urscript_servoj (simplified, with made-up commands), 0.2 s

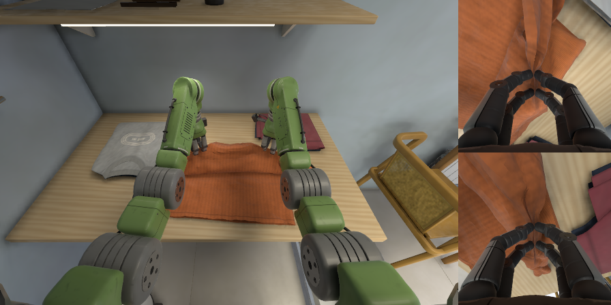R joints -3 48 21 46 113 156 144, 669 -166 85, 0 0 -100, 88 -47 0, 0, tips 18 -7 147, 18 7 148, -18 8 148, -18 -8 148. L joints -7 47 27 40 117 151 -25, 668 126 85, 0 0 -100, 86 50 0, 0, tips 18 5 148, 18 -10 148, -18 -7 148, -18 7 148. Torso joints 568. Base. Head 0 46. Camera 116 0 636, 69 0 -72, 0 -100 0
right: servoj([-0.0534, 0.8433, 0.3739, 0.8080, 1.9765, 2.7208, 2.5152])
right: rq_move(255)
right: set_thumb([0.018, -0.007, 0.147])
right: set_index([0.018, 0.007, 0.148])
right: set_middle([-0.018, 0.008, 0.148])
right: set_ring([-0.018, -0.008, 0.148])
left: servoj([-0.1224, 0.8219, 0.4691, 0.6988, 2.0490, 2.6292, -0.4418])
left: rq_move(255)
left: set_thumb([0.018, 0.005, 0.148])
left: set_index([0.018, -0.010, 0.148])
left: set_middle([-0.018, -0.007, 0.148])
left: set_ring([-0.018, 0.007, 0.148])
set_torso([0.568])
set_base([0.000, 0.000, 0.0000])
set_head([-0.0009, 0.7997])

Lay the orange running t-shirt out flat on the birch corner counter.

right: servoj([-0.0553, 0.8463, 0.3652, 0.8256, 1.9873, 2.7075, 2.5284])
right: set_thumb([0.018, 0.029, 0.121])
right: set_index([0.018, -0.043, 0.104])
right: set_middle([-0.018, -0.044, 0.104])
right: set_ring([-0.018, 0.042, 0.104])
left: servoj([-0.1179, 0.8187, 0.4704, 0.7134, 2.0547, 2.6199, -0.4394])
left: set_thumb([0.018, -0.032, 0.120])
left: set_index([0.018, 0.041, 0.105])
left: set_middle([-0.018, 0.041, 0.106])
left: set_ring([-0.018, -0.041, 0.106])
